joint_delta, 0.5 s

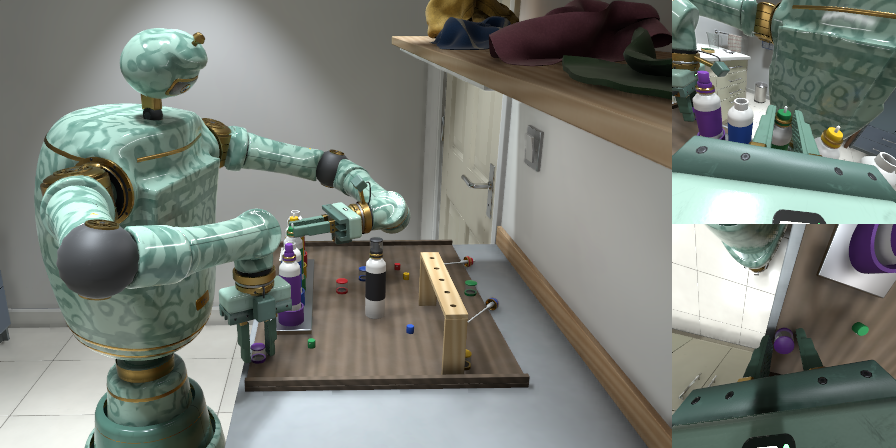R joints 105 56 -107 133 -124 94 -86, 360 -213 27, 0 0 -100, 71 71 0, 34. L joints 81 33 -85 89 -53 109 -131, 350 52 156, -83 -56 -5, -56 83 -1, 24. Torso joints 302. Base. Camera 715 -1080 570, -23 92 -32, 97 24 0

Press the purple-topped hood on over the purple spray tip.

R499500500499500499499466 L499499500500500500500515 B500500500
